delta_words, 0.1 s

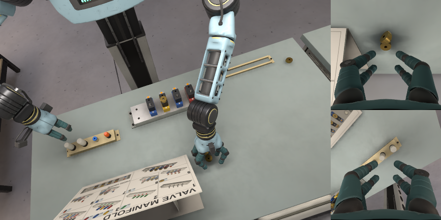R -455 592 228, 0 100 0, -94 0 35, 33, tips 18 -24 131, 19 25 131, -19 25 131, -19 -24 131. L 63 713 141, 13 90 -42, 96 0 28, 41, tips 18 29 131, 19 -29 131, -19 -29 131, -19 29 131. Base. Camera 763, -12 89 43, 99 14 0

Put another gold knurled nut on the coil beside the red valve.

R right 0i500499500m500500500r500500500 L down 11 tipleft 1 close 1i500500500m500500500r500500500
